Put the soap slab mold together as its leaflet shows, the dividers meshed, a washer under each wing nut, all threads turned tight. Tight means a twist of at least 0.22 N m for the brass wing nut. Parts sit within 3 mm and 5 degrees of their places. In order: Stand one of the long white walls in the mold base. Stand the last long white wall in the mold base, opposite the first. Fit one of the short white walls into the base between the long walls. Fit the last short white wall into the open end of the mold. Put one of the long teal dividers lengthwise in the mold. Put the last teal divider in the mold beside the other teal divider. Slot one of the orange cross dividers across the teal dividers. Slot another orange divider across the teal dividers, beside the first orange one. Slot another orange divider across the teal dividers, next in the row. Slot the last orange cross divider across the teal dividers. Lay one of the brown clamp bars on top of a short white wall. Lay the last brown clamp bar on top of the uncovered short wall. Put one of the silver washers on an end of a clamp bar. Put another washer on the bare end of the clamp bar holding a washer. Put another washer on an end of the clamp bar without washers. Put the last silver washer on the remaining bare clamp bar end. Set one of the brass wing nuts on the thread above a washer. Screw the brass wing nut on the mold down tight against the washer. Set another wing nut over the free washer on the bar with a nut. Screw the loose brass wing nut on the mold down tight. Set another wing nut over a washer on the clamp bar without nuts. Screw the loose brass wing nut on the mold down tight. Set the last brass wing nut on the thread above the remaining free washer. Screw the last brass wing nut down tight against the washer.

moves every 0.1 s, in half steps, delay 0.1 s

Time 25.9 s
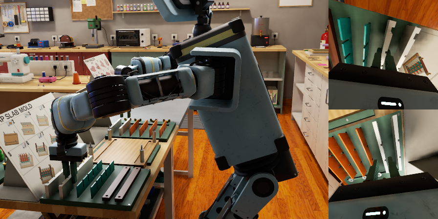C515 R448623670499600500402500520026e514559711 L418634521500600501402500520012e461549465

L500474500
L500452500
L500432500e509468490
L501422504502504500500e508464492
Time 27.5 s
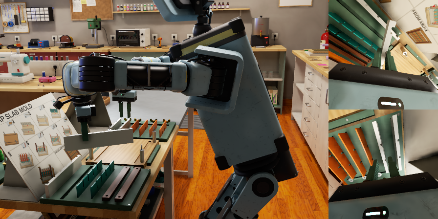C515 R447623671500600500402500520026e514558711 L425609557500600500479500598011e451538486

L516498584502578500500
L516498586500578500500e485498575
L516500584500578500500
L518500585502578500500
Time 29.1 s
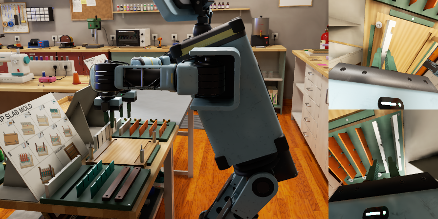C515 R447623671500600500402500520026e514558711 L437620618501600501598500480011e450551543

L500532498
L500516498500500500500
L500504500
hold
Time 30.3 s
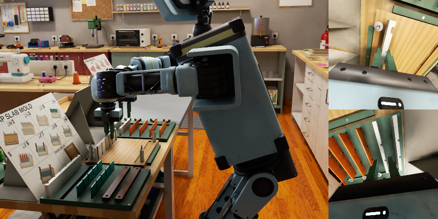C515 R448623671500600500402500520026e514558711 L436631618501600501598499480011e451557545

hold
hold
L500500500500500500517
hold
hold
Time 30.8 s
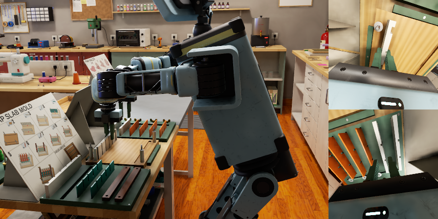C515 R448623671500600500402500520026e514558711 L436632618501600501598500480017e452558545

hold
L500494500
L500484500
L496468491
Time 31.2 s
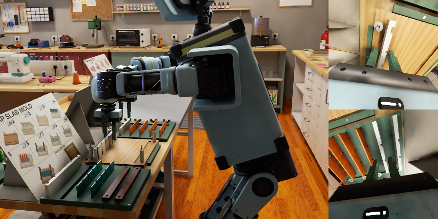C515 R448623671500600500402500520026e514558711 L436631618501600501598500480028e452557545

L490454473
L483456451e480462448
L478470433
L472482421
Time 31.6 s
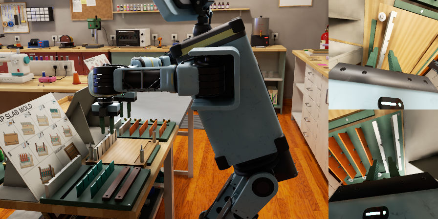C515 R448623671499600500402500520026e514558711 L434623612500600501598500480028e449551538

L469488416
L468494412
L467494407
L466494405
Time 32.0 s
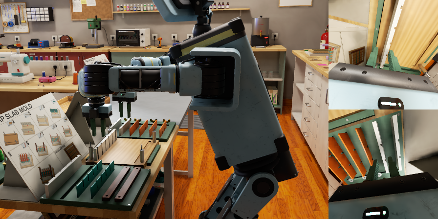C515 R447623671499600500402500520026e514558711 L428620594500600501598500480028e445548521

L466496407
L467496407
L467494407
L468496412e515490434
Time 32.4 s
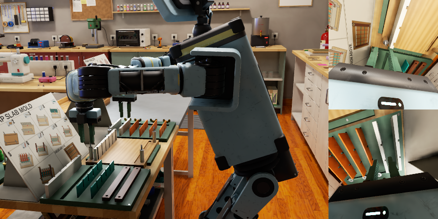C515 R447623671499600500402500520026e514559711 L420619573500600501598500480028e446547502

L471498419
L475504428
L478516433
L482522450
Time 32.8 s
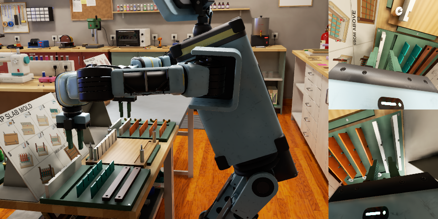C515 R448623670500600500402500520026e514558711 L414619555500600501598500480028e449546489

L490524473
L497520489
hold
hold
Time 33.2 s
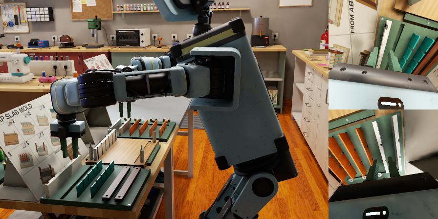C515 R448623670500600500402500520026e514558711 L411623548500600501598500480028e451549485

hold
L500508500
L498520500
L498536500
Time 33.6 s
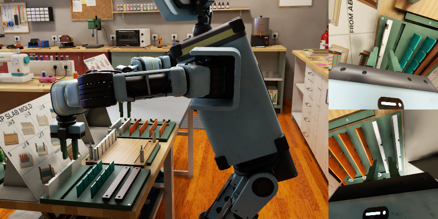C515 R448623671499600500402500520026e514558711 L411625547500600501598500480028e451549485

L500544500
L500538500
L500526500
L500512500
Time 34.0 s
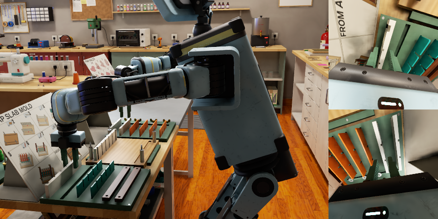C515 R447623670500600500402500520026e514558711 L411633547500600501598500480028e450553486

hold
hold
L502500500500500500472
hold
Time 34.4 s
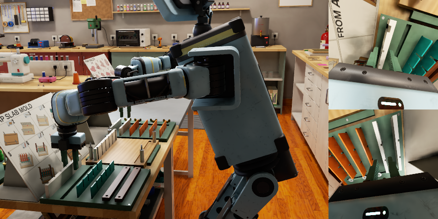C515 R448623671499600500402500520026e514558711 L411634547500600501598500480027e450554486

L500500500
hold
L500498500
L500488500
L500472500
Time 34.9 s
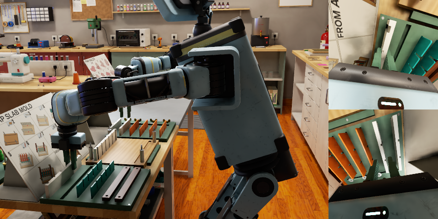C515 R448623671500600500402500520026e514558711 L411634547500600501598500480011e450554486

L503448503
L510430511e499460496
L526428527e497458503
L545436544e498464510
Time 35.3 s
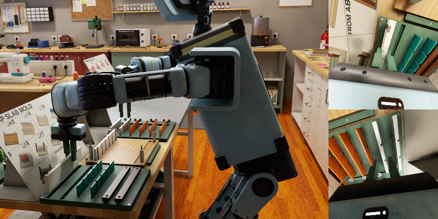C515 R447623670499600500402500520026e514558711 L412624548500600501598500480011e451549485

L558458558
L568480566
L573496570
L575498572
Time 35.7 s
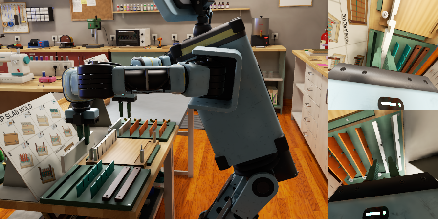C515 R448623671500600500402500520026e514558711 L424614560500600501598500480011e449543489

L575500572
L574498574e488494565
L574498574e489492569
L575500572e492496574
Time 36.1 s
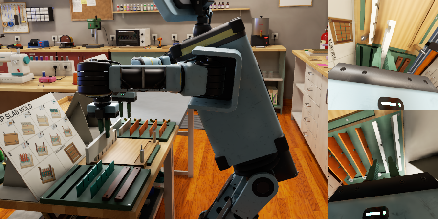C515 R447623670500600500402500520026e514558711 L441614576500600501598500480011e446543501

L575502572
L575498572500500500500
L577502573
L573504570
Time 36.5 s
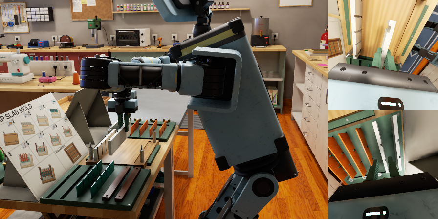C515 R447623670499600500402500520026e514559711 L457614592501600501598500480011e445543518

L565516564
L556530555
L542546539
L525552523
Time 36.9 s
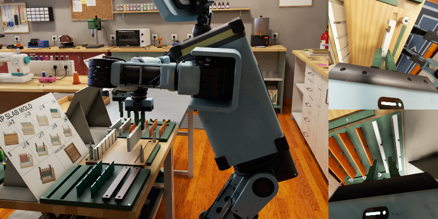C515 R448623671500600500402500520026e514559711 L472618606501600500598499480011e448546535

L512546511
L505532505500500502500
L502516500
L500504500
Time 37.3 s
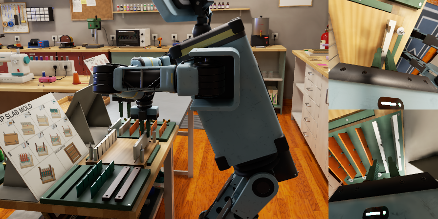C515 R447623670500600500402500520026e514559711 L476628610501600500598500480011e449552540

hold
hold
L500504498500500498500
L500510498
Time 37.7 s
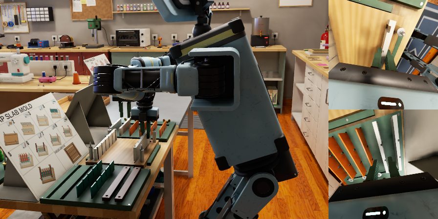C515 R447623671499600500402500520026e514559711 L476628610500600500598500480011e449553541

L500512498
L500510500498500500500
L500510500
L500508500
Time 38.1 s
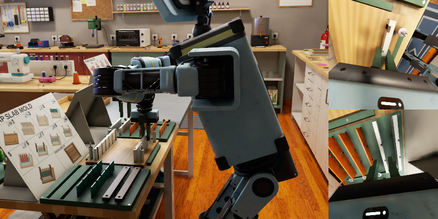C515 R448623671500600500402500520026e514559711 L476631609501600500598499480011e449554541

hold
hold
L500502500
hold
R499500498 L500502500500500500517
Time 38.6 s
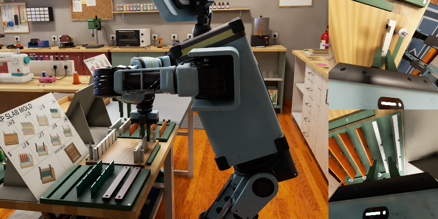C515 R448623670499600500402500520026e514559711 L476632609501600500598499480011e449555540

R497504489
R495508478
R496510474
R496512476
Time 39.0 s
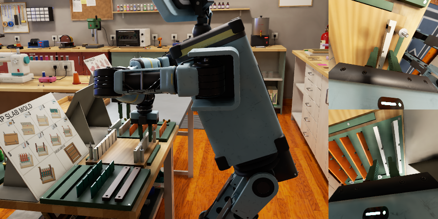C515 R447624667500600500402500520026e512559710 L476632609501600500598499480028e449555540

R497508487 L500500500
L500498500
L500488500e500486500
L499476498
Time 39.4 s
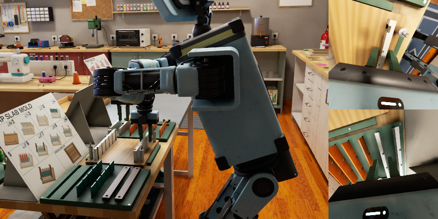C515 R446625665499600500402500520026e511560708 L476632609501600500598499480028e449555540

L490460481
L481454462500500500492
L470462445500500500500
L466476432
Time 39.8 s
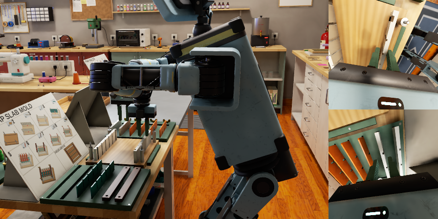C515 R446625665499600500402500520026e511560708 L473623604501600501598499480020e448549535

L457486423
L454492419
L454496412
L454496410e505484406
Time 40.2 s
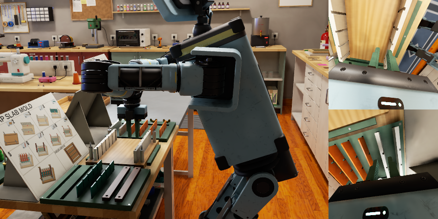C515 R446625665499600500402499520026e511560708 L464620587501600501598499480020e445546517

L454494410
L452494412
L452496410
L452496410
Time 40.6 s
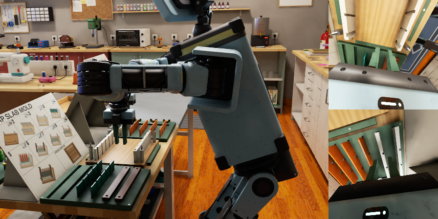C515 R446625665499600500402499520026e511560708 L453619567501600501598499480020e447543496

L454494410
L454494412e536492422
L454494412e539492427
L455494415e539496434
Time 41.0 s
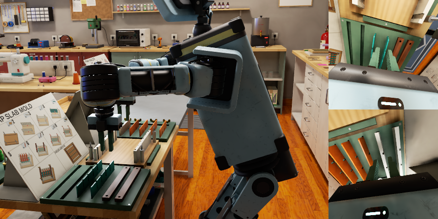C515 R446625665499600500402499520026e511560708 L443618547501600501598499480020e455543476

L458498419e537500443
L461502426500500500500e535502451
L465510434
L471520443
